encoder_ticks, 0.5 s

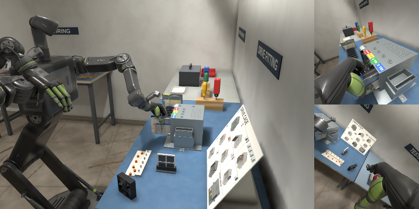R joints 58 102 -15 128 103 -88 35, 310 -368 379, 0 0 -100, 100 0 0, 96, tips 15 -12 123, 21 106 124, 4 106 125, -13 107 122, -28 104 102. L joints 97 3 -119 73 -115 93 -15, 607 91 132, 46 2 -89, -11 -99 -8, 34, tips 15 -23 124, 21 -73 125, 4 -71 125, -12 -70 122, -28 -70 109. Torso joints 421. Base. Camera 829 -1040 676, -21 91 -37, 98 21 -3
2706,3204,1882,3508,3215,1042,2442,96,15,-12,123,21,106,124,4,106,125,-13,107,122,-28,104,102,3151,2085,694,2876,741,3107,1872,34,15,-23,124,21,-73,125,4,-71,125,-12,-70,122,-28,-70,109,421,0,0,2048

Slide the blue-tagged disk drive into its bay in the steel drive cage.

2706,3205,1882,3508,3216,1042,2442,96,15,-12,123,21,106,124,4,106,125,-13,107,122,-28,104,102,3165,2121,711,3002,765,3156,1970,32,15,-23,124,22,-70,125,4,-70,125,-12,-71,122,-28,-73,109,421,0,0,2048
